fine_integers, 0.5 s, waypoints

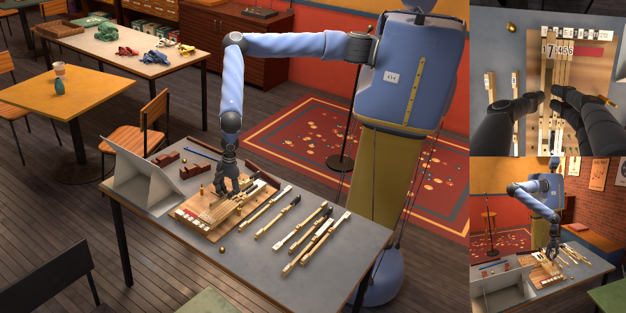R 718 -575 148, 3 -3 -100, -22 -98 2, 6, tips 0 -15 176, 15 13 178, -15 13 178. Base. Camera 1999 87 1293, -75 -37 -55, -45 89 2
71821,-57512,14794,30949,-3435,568,621,0,-1545,17584,1517,1310,17764,-1517,1342,17807,0,0,0

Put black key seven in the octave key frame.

71823,-64915,12099,30852,-3421,648,0,0,715,16461,1517,-344,17014,-1517,-517,17014,-3,-7,-5
